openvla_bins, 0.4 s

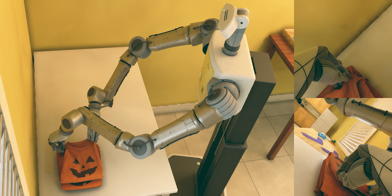R -268 206 1832, -15 97 21, 13 23 -96, 0, tips 19 53 130, 26 59 135, 6 59 134, -11 54 132. L -415 240 1778, 14 66 73, 99 -15 -6, 0, tips 19 -51 134, 26 -57 136, 4 -50 135, -11 -51 131. Base. Camera 2365, 12 -68 -72

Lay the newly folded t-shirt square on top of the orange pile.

127 127 129 128 128 128 0 128 128 128 128 128 128 128 128 128 128 128 128 127 126 128 128 128 128 0 128 128 128 128 128 128 128 128 128 128 128 128 128 128 128
